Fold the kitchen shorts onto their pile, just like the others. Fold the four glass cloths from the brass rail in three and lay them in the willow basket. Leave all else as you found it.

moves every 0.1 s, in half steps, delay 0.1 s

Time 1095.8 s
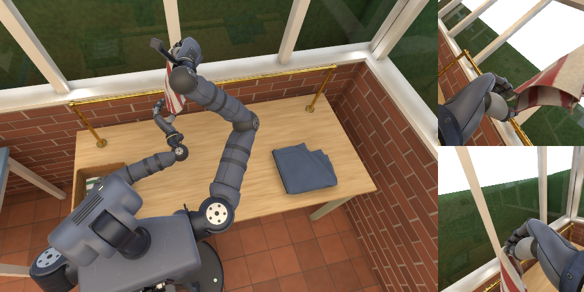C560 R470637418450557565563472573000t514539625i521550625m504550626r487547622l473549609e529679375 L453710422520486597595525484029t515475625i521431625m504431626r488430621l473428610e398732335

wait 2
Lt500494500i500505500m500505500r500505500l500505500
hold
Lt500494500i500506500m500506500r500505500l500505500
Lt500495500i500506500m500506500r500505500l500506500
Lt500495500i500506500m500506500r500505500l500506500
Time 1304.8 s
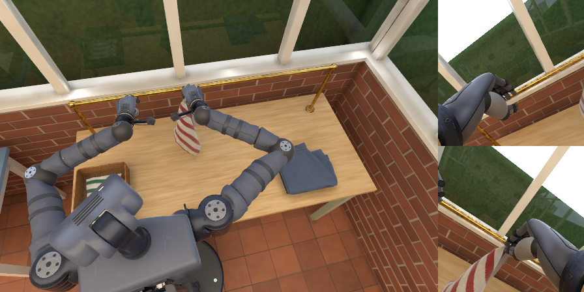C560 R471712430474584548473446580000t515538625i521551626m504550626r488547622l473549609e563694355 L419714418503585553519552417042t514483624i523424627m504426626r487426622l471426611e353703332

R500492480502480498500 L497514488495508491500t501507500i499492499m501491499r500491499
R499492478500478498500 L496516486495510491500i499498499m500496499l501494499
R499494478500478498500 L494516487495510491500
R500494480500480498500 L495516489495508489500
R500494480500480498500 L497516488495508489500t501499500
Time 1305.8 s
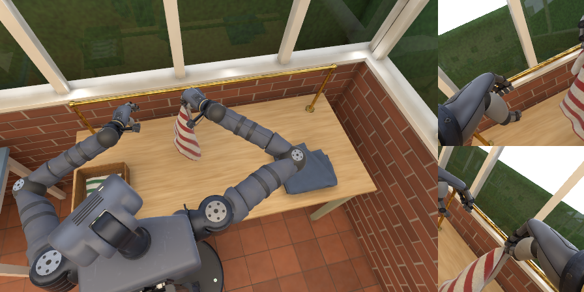C560 R470708419462585536442448563000t515538625i521551626m504549626r488547622l473549609e570691346 L418723411527586542513540409050t515486624i522420626m504421625r487420622l472418609e343709323

R500494480498478498500 L494516487495510491500
R500494482500478498500 L497516488495510491500
R500492482500480498500 L497516488495508491500
R500492480500480498500 L497518488495508489500
R500494480500478498500 L495516489495508489500
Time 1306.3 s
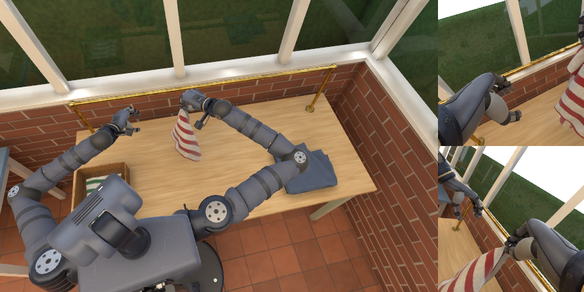C560 R470706414458586529431449552000t515538625i521551626m504549626r488547622l473549609e572690343 L418727408537585536509535407050t515486624i522420626m504421625r487420622l472418609e339712318

R500494480500478496500 L496516486495510491500
R500494480500478496500 L496516486495510491500
R497492478500478498500 L497516488495508491500
R498494480500480498500 L497516488495508489500
R500494480500480498500 L497518488495510489500
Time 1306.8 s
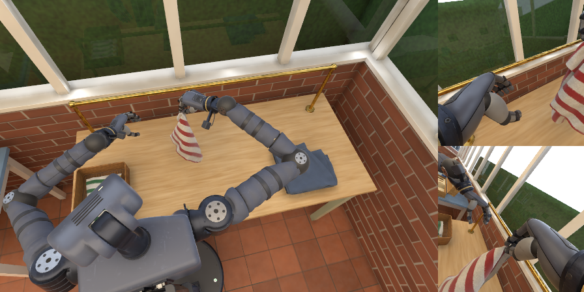C560 R469705408455587520421451537000t515538625i521551626m504549626r488547622l473549609e572691343 L417731404548583529505530405050t515486624i522420626m504421625r487420622l472418609e336714314

R500494480500480496500 L495518489495510491500
R498494480500478496500 L495516489495508491500
R498494480500478498500 L497516488495508491500
R498494480500480498500 L497518488495508491500
R500494482500480498500 L497518488497508488500
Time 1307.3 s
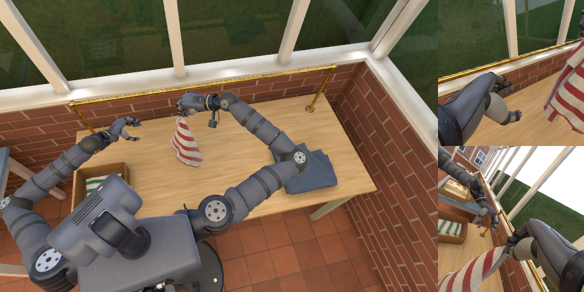C560 R469703403455588512414453521000t515538625i521551626m504549626r488547622l473549609e571691345 L416736401557579521499525403050t515486624i522420626m504421625r487420622l472418609e333716310

R500494480500478496500 L499516488497510488500
R498494480500478496500e493492509 L497516488495510491500e489492489
R498492480500480498500 L495516489495508491500
R498492480500480498500 L497516488495508491500
R500494480498480496500 L498518486495510491500
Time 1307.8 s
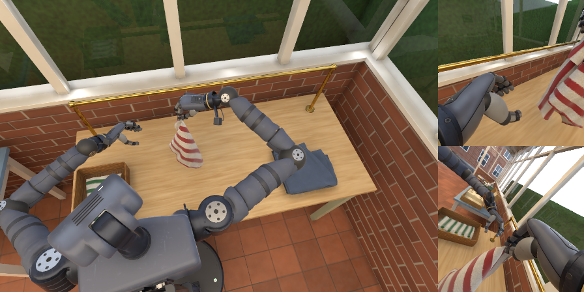C560 R468702397456590503411455504000t515538625i521551626m504549626r488547622l473549609e569690347 L416740398566574512494522403050t515486624i522420626m504421625r487420622l472418609e331716307

R500494482498480496500 L497516488495508491500
R498494484500480498500 L497516490495508491500
R498494484500484498500 L497512492497508490500
R499496488500488498500 L497510492497506494500
R499498492500492500500 L499506494498502496500
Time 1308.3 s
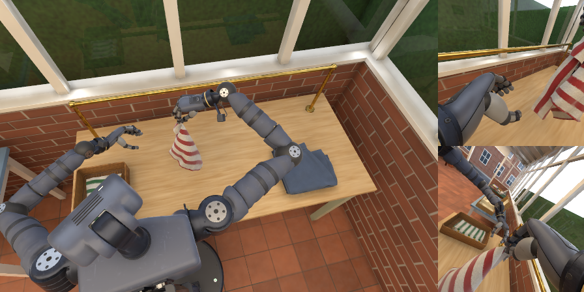C560 R468700392458591495410458490000t515538625i521550626m504549625r488547622l473549609e566690350 L415744395572569505488519402050t515486624i522420626m504421625r487420622l472418609e330717304

R499500494500496500500
hold
R500498500
hold
hold
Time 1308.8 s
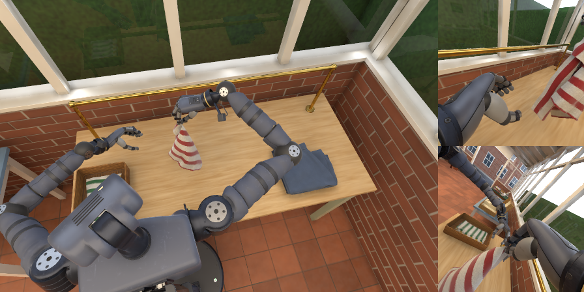C560 R468700392458591495410458489000t515538625i521550626m504549625r488547622l473549609e566690351 L416744395573568504488518402050t515486624i522420626m504421625r487420622l472418609e330718304

hold
hold
hold
hold
hold
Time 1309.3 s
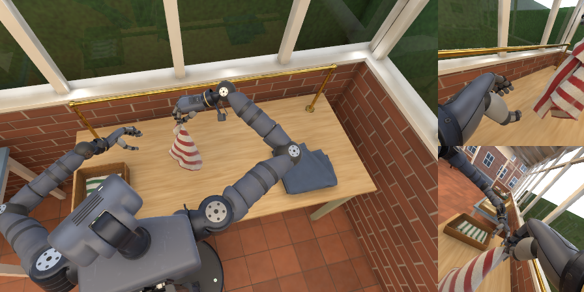C560 R468700392458591495410458489000t515538625i521550626m504549625r488547622l473549609e566690351 L416744395573568504488518402050t515486624i522420626m504421625r487420622l472418609e330718304

L500500498
hold
hold
hold
hold
hold
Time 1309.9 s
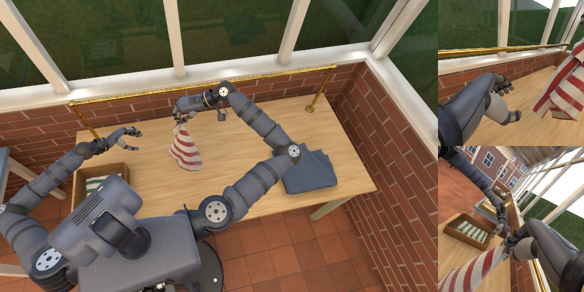C560 R468700392458591495410458489000t515538625i521550626m504549625r488547622l473549609e566690351 L416744394573568504488518402050t515486624i522420626m504421625r487420622l472418609e330718304

hold
hold
hold
hold
hold
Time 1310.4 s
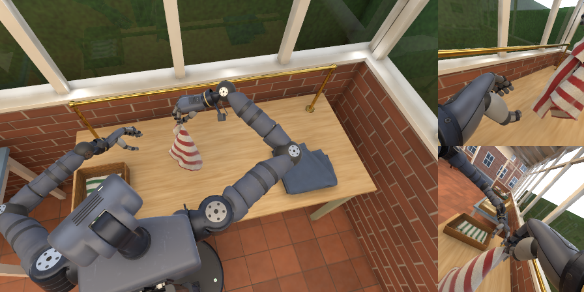C560 R468700392458591495410458489000t515538625i521550626m504549625r488547622l473549609e566690351 L416744394573568504488518402050t515486624i522420626m504421625r487420622l472418609e330718304

hold
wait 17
R502496500 L500500500498502496500t500502500i499498500m500498500r500497500l500498500
R504494500 L500502500495502495500
R508490501 L502506498493502491500t500502500m500498500
R512486503 L502508498492502487500
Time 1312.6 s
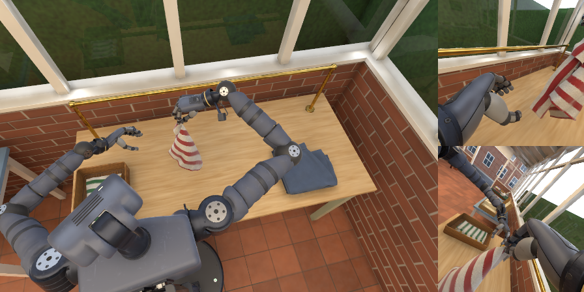C560 R469699392458591495410458489000t515538625i521550626m504549625r488547622l473549609e566690350 L416745394576566501488516402054t515487624i521419626m504419625r487418622l472416609e330719304

R514484502 L504508498490504485500
R514482502 L506508497488504483500
R514482502 L507510495488504481500
R514484502 L509510495488504481500
R512484503 L514508496488504481500
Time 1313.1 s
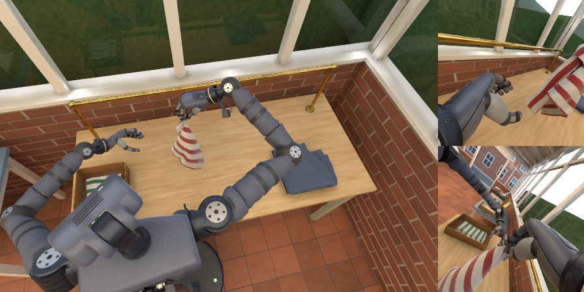C560 R473695393458591495410457489000t515538625i521550626m504549625r488547622l473549609e567689350 L417746393584554493487508401054t515488624i521418626m504418625r487418622l472416609e333726304

R512484503 L516510496488504481500
R512484503 L515510494488504481500
R512484503 L517510494488504481500e514520502
R512484503 L519510494488504481500
R512486503 L521510493486504482500
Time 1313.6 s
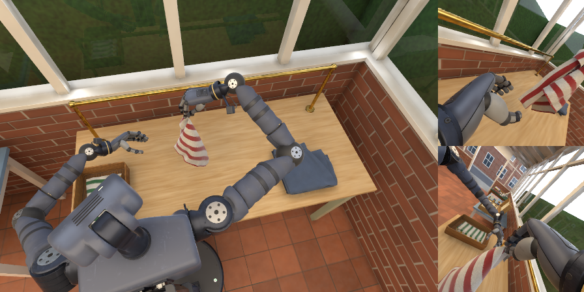C560 R476691393458591495410458489000t515538625i521550626m504549625r488547622l473549609e567688349 L422748391591537484483499401054t515488624i521418626m504418625r487418622l472416609e338733304

R510488503 L523508493488504481500
R510488503 L523508493488504481500
R508488501 L525508493488504481500
R508488501 L525508493488502483500
R508490501 L527508491488504483500
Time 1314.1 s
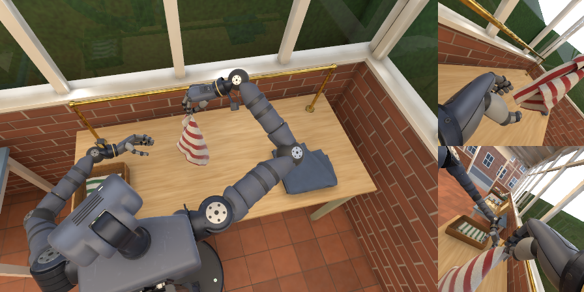C560 R479687394458591495410458489000t515538625i521550626m504549625r488547622l473549609e567688349 L429750389596517477478490403054t515488624i521418626m504418625r487418622l472416609e343740304

R508490501 L527508493488504481500
R508490501 L529510492488504481500
R506492501 L531508492486504482500
R506494501 L531508490486504482500
R504494500 L531506490488504481500
